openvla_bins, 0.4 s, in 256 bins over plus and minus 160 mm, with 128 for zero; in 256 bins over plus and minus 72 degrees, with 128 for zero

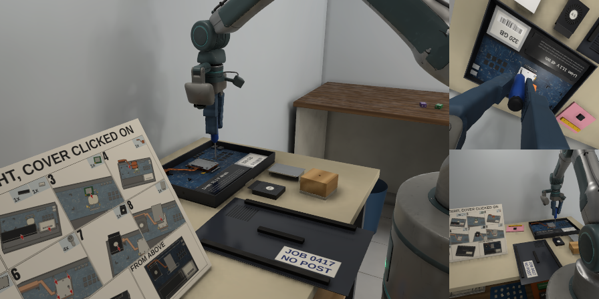R -33 -56 1123, 1 94 35, -32 33 -89, 20. Base. Camera 471, -1 -94 -35

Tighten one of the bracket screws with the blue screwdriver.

136 128 127 127 44 97 0 128 128 128
